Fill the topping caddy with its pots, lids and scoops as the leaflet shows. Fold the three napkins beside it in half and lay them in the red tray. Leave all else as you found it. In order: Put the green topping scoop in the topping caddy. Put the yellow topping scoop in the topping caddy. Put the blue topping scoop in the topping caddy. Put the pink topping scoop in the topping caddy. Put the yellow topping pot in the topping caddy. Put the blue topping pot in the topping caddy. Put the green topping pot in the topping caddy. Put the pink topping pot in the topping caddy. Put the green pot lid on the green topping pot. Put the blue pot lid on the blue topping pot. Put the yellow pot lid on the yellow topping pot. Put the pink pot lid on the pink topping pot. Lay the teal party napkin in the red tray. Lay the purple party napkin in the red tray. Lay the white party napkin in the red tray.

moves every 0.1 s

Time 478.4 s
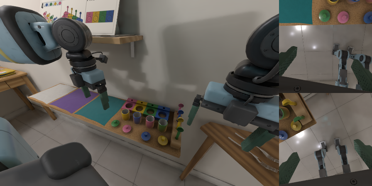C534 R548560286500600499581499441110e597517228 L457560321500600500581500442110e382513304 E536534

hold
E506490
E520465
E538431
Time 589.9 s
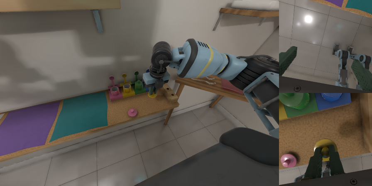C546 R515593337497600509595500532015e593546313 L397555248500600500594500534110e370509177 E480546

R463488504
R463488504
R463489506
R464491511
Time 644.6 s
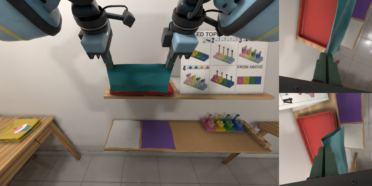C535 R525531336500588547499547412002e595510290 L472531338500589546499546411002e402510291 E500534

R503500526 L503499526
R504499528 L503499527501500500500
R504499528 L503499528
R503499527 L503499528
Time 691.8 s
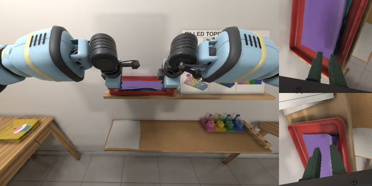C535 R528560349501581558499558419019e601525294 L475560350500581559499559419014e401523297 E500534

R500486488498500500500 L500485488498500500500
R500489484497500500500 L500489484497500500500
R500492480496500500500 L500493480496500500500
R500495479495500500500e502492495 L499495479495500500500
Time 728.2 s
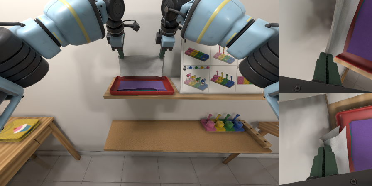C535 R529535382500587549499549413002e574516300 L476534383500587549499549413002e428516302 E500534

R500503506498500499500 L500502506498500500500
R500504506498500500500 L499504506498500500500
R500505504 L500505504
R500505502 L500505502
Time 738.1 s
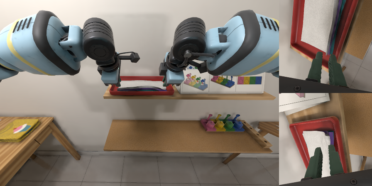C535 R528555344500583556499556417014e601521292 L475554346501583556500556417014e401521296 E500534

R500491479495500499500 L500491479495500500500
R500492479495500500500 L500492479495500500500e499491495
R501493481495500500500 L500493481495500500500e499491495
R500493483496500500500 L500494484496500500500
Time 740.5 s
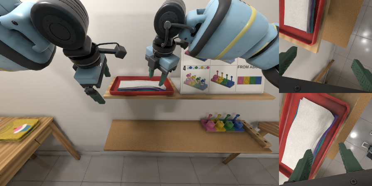C535 R516550342499595532563526426052e587517297 L466549326501590543499543410109e392518290 E500534

R492502509497483494500 L493500494499500501500
R493502508497483494500 L492500494
R494503508497483494500 L492501494499500500500
R494503509497483495500 L492501494498500500500
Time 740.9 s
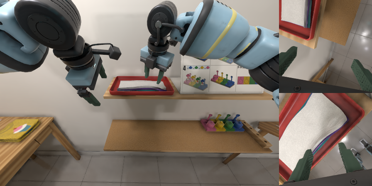C535 R513551346499596528581517444052e582519299 L463549324500591542499542409109e389518288 E500534

R494503508497483495500 L492500494
R495504508498483496500 L492500495499500500500
R495504508498482496500 L492500494499500500500
R496504508497482495500 L492500494
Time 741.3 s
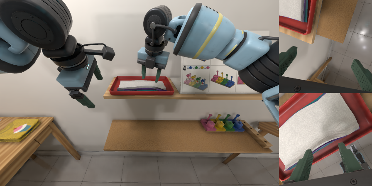C535 R511552349499597524593510464052e578520301 L460549322500592540499540408109e386519286 E500534

R496504507497483495500 L493500494499500500500
R496505507497483496500 L492500494
R496506507497483496500 L492500494499500500500
R496508506498485496500 L493500495498500500500
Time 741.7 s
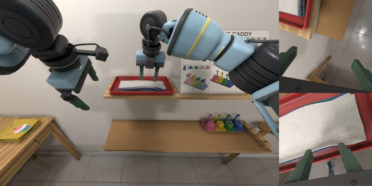C535 R510554352500598519599503488052e573522303 L456549319500592539499539408109e383520284 E500534

R497511505499489497500 L494500496
R498513503499494498500 L495500497
R500512501 L497500498
R500507500500499500500
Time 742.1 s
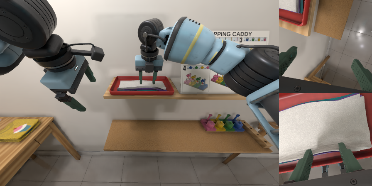C535 R509560353501599517600499499052e572525304 L454549318500593538499538407109e381521282 E500534

hold
hold
R500500501
R500501503
R501502504
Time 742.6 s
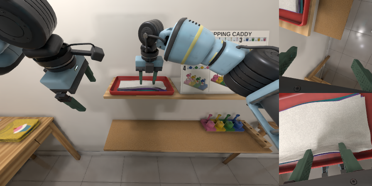C535 R509560354500599517600500500052e572525304 L454549318500593538499538407109e381521283 E500534

R501503505500501500500
R500503505
R500503505
R500503504
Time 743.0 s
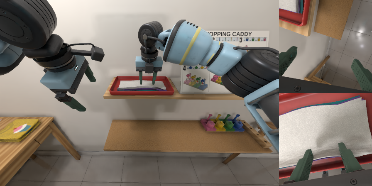C535 R509561356501599517600500499052e571526304 L454549318500593538499538407109e381521282 E500534

R500504503
R500505502
R500506500
R500505498
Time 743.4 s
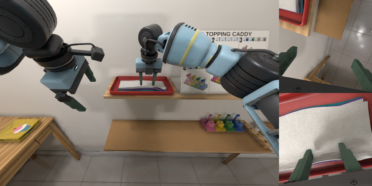C535 R509563357501599517600500499052e571527305 L454549318500593538499538407109e381521282 E500534

R500505497
R500503497
R500503495
R500502494
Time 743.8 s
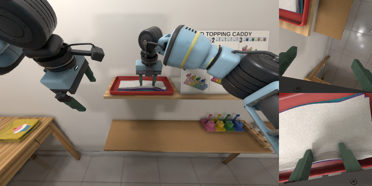C535 R509565355501598517600500499052e572528305 L454549318500593538499538407109e381521282 E500534

R500501494
R500501495
R500502495
R500503495
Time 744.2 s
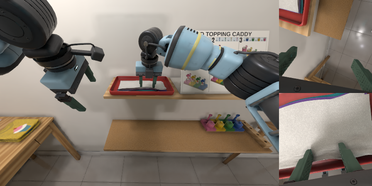C535 R509566353501598517600500499052e574528305 L454549318500593538499538407109e381521283 E500534

R500503495
R500503496
R500505497
R500506499
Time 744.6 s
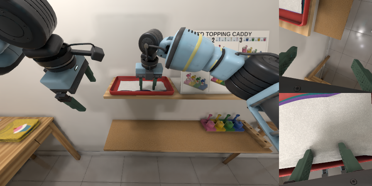C535 R509567351500598517600500499052e575528305 L454549318500593538499538407109e381521283 E500534

R500506500
R500506499
R500506499
R500500500
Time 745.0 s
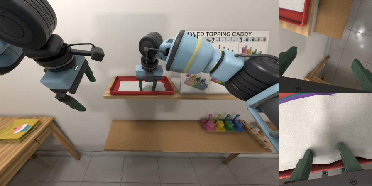C535 R509569351500598518600500499052e575529305 L454549318500593538499538407109e381521283 E500534

hold
hold
hold
hold
hold
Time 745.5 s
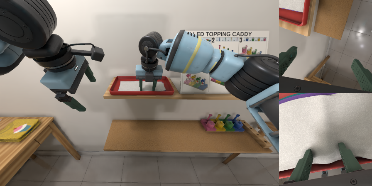C535 R509569351501599517600500499052e575529305 L454549318500593538499538407109e381521283 E500534

R500498501
R500495500
R500491500
R500487500
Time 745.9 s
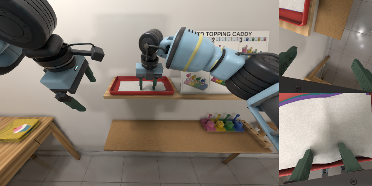C535 R509566351501599517600500499052e575528305 L454549318500593538499538407109e381521282 E500534

R499484500
R499483500500500501500
R500482499
R501482499
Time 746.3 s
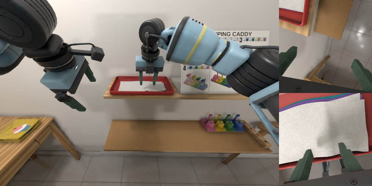C535 R509558351500599517600501499052e574525304 L454549318500593538499538407109e381521282 E500534

R500482498
R500482497
R500484497
R500487498
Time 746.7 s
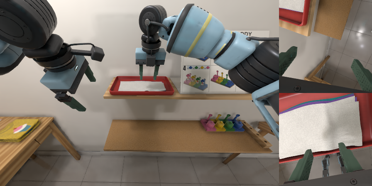C535 R509552350500599517600501499052e572521303 L454549318500593538499538407109e381521283 E500534

R500490499
R500493499
hold
hold
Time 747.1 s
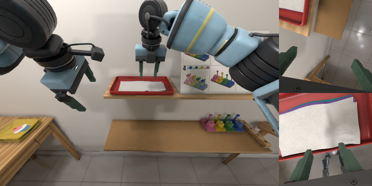C535 R509549349500599517600500499052e572520302 L454549318500593538499538407109e381521283 E500534

R500500500
hold
R500500499500499500540
R502499495501499500540
R505498490501500500540e511492495
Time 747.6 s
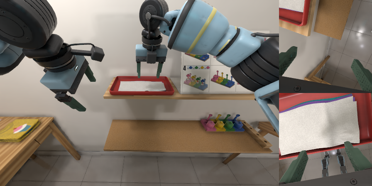C535 R510548348500598518600501499081e573520302 L454549318500593538499538407109e381521282 E500534

R509497484501500500536e517487491
R511496479501500500500e520489491
R513495473502500500500
R516495469502500499500
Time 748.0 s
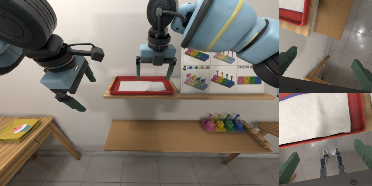C535 R514547338500598521600500499110e581515298 L454549318500593537499537407109e381521282 E500534

R517493468502500499500
R517494467502500500500
R516495467502500500500
R516494468502500500500e523489483
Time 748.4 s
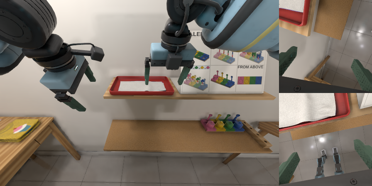C535 R521544324500597524600500499110e592513293 L454549318500593538499538407109e381521282 E500534

R514495472501500500500e520486481
R512496476501500500500e516488483
R509497482
R506498488
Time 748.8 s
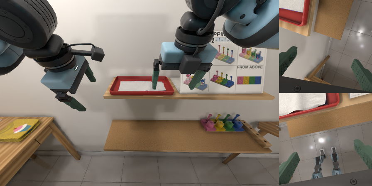C535 R526542315500597526600500499110e599509287 L454549318500593538499538407109e381521283 E500534

R503499494500500500500
hold
hold
E498500
R500500500 E481504
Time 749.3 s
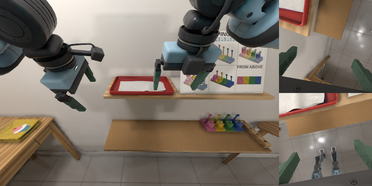C535 R526542314500597526600500500110e600509286 L454549318500593538500538407109e381521282 E500535

E453510
E424517
E409520
E417518
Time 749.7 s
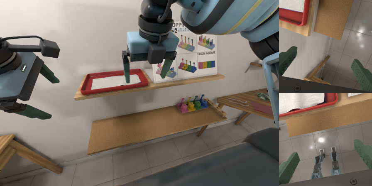C538 R504541319494597525597500525110e582508310 L433548304491593536523538410109e371519252 E485538

E444512
hold
hold
hold
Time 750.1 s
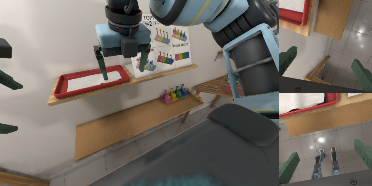C541 R487540318489597524590500543110e565507325 L420547291484593534540538416109e369519227 E474540

hold
hold
hold
hold
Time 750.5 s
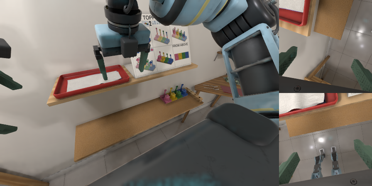C541 R486540318489597524590500543110e565507325 L420547290484593534540538416109e369519227 E474540

hold
hold
hold
hold
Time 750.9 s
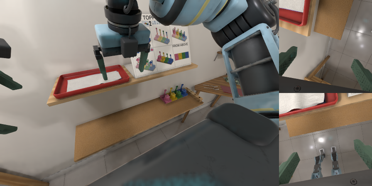C541 R486540318489597524590500543110e565507325 L420547290484593534540538416109e369519227 E474540

done
